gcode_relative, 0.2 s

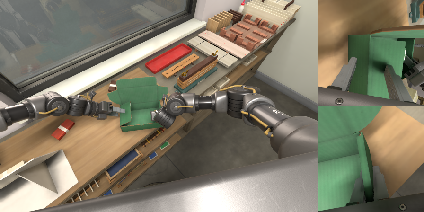R 541 -100 32, 60 -3 -80, -5 -100 1, 9. L 549 116 86, 14 -71 -69, -21 -70 68, 50. Base. Head -11 56. Camera 118 -12 737, 55 -10 -83, -18 -98 0

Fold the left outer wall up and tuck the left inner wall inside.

T1 G91 G1 X0.0 Y0.0 Z0.0 A0.0 B0.0 C0.0 S0.0
T2 G91 G1 X-0.3 Y-7.6 Z-1.0 A5.9 B-3.9 C1.8 S50.3
